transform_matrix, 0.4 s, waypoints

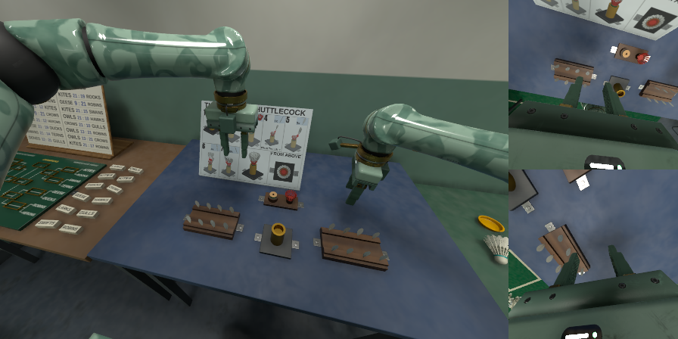R 532 -192 977, -1 0 -100, 98 -20 -1, 54. L 514 139 1087, -1 1 -100, 0 -100 -1, 38. Base. Camera 161 17 1350, 73 15 -66, 20 -98 0
right matrix: 0.200 0.980 -0.010 0.532 0.980 -0.200 0.000 -0.192 -0.002 -0.010 -1.000 0.977; gripper: 0.054
left matrix: 1.000 0.002 -0.008 0.514 0.002 -1.000 0.005 0.139 -0.008 -0.005 -1.000 1.087; gripper: 0.038
base: 0.000 0.000 0.000

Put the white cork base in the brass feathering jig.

right matrix: 0.201 0.980 -0.004 0.532 0.980 -0.201 0.001 -0.192 0.000 -0.004 -1.000 0.975
left matrix: 1.000 -0.007 0.004 0.551 -0.007 -1.000 -0.010 0.049 0.004 0.010 -1.000 0.972
